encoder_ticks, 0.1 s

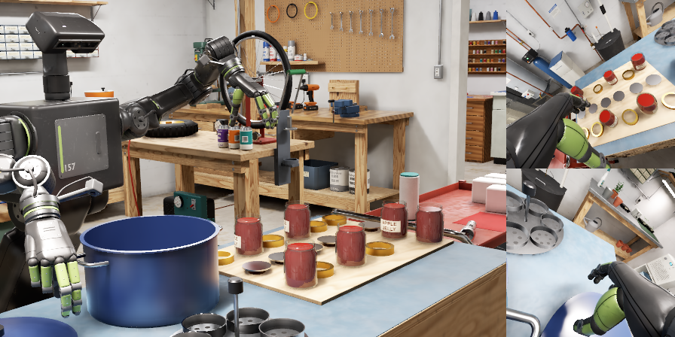R joints 95 77 -101 113 54 -70 73, 476 -408 979, 0 0 -100, 88 -48 0, 76, tips 15 1 124, 24 92 125, 6 92 126, -10 41 63, -22 40 56. L joints 12 102 23 123 98 -81 38, 366 350 1196, 0 0 -100, -100 0 0, 96, tips 15 12 123, 21 -106 124, 4 -106 125, -13 -107 122, -28 -104 102. Torso joints 443. Base. Camera 1327 -1119 1383, -54 83 -17, 84 54 -3
3133,2929,897,3335,2658,1250,2875,76,15,1,124,24,92,125,6,92,126,-10,41,63,-22,40,56,2182,3213,2307,3450,3161,1121,2479,96,15,12,123,21,-106,124,4,-106,125,-13,-107,122,-28,-104,102,443,0,0,2048

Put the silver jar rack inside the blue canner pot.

3134,2817,923,3240,2691,1251,2838,77,15,0,124,24,93,125,7,93,125,-10,41,65,-21,40,58,2182,3216,2308,3448,3164,1122,2478,96,15,12,123,21,-106,124,4,-106,125,-13,-107,122,-28,-104,102,443,0,0,2048
